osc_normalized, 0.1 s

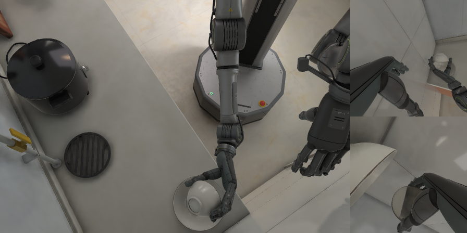R 877 -156 993, 74 -65 16, 64 76 9, 106, tips 12 -4 149, 27 124 148, 4 117 152, -17 109 148, -34 124 122. L 708 39 1234, 0 0 -100, -100 0 0, 114, tips 18 13 147, 25 -124 148, 5 -124 149, -15 -125 145, -33 -123 122. Camera 945 -226 1918, -32 -7 -94, -22 98 0

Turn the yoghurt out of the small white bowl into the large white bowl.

[0.000, 0.000, 0.000, 0.000, 0.000, 0.000, -0.60, 0.000, 0.000, 0.000, 0.000, 0.000, 0.000, 0.000, 0.000, 0.000, 0.000, 0.000, 0.000, 0.000, 0.000, 0.000, 0.000, 0.000, 0.000, 0.000, 0.000, 0.000, -1.00, 0.000, 0.000, 0.000, 0.000, 0.000, 0.000, 0.000, 0.000, 0.000, 0.000, 0.000, 0.000, 0.000, 0.000, 0.000]
